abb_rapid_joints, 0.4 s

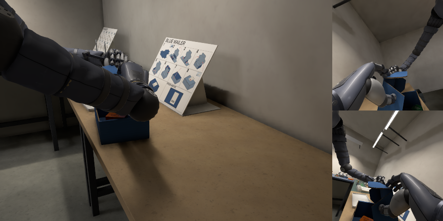R joints 47 48 -80 74 2 64 71, 481 -119 983, -11 87 -48, 29 49 82, 52, tips 15 13 124, 21 81 125, 4 80 125, -13 80 122, -27 82 110. L joints 26 26 -29 68 133 -77 -81, 490 74 983, -19 -86 -47, -25 51 -83, 51, tips 15 -14 124, 24 -80 126, 6 -80 125, -10 -40 66, -21 -39 60. Torso joints 801. Base. Camera 343 -860 1170, 33 88 -34, 94 -35 1
T_ROB_R: MoveAbsJ [47.0,47.8,-80.1,74.0,1.6,63.9,71.4], vmax, fine, tool0;
T_ROB_R: g_MoveTo 52.3;
T_ROB_R: Set_thumb [14.7,13.3,124.4];
T_ROB_R: Set_index [21.3,81.2,125.5];
T_ROB_R: Set_middle [4.1,80.0,125.4];
T_ROB_R: Set_ring [-12.7,79.8,121.7];
T_ROB_R: Set_little [-27.4,81.8,109.5];
T_ROB_L: MoveAbsJ [26.0,25.7,-29.2,68.3,132.7,-76.9,-80.6], vmax, fine, tool0;
T_ROB_L: g_MoveTo 51.2;
T_ROB_L: Set_thumb [14.8,-13.8,124.4];
T_ROB_L: Set_index [24.0,-80.4,125.5];
T_ROB_L: Set_middle [6.5,-79.5,125.3];
T_ROB_L: Set_ring [-9.6,-40.5,66.3];
T_ROB_L: Set_little [-21.3,-39.1,59.8];
Set_torso [801.0];
Set_base [0.0,0.0,0.0];

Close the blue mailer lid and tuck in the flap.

T_ROB_R: MoveAbsJ [46.9,47.8,-80.1,74.0,1.5,63.9,71.4], vmax, fine, tool0;
T_ROB_R: g_MoveTo 49.5;
T_ROB_R: Set_thumb [15.2,14.5,124.4];
T_ROB_R: Set_index [21.3,77.5,125.5];
T_ROB_R: Set_middle [4.2,80.3,125.3];
T_ROB_R: Set_ring [-12.6,80.0,121.7];
T_ROB_R: Set_little [-27.4,81.9,109.5];
T_ROB_L: MoveAbsJ [26.0,25.7,-29.2,68.4,132.5,-76.9,-80.6], vmax, fine, tool0;
T_ROB_L: g_MoveTo 50.3;
T_ROB_L: Set_thumb [15.5,-14.2,124.0];
T_ROB_L: Set_index [23.2,-79.0,124.6];
T_ROB_L: Set_middle [6.5,-79.4,125.2];
T_ROB_L: Set_ring [-10.1,-40.5,66.1];
T_ROB_L: Set_little [-21.0,-39.4,60.1];
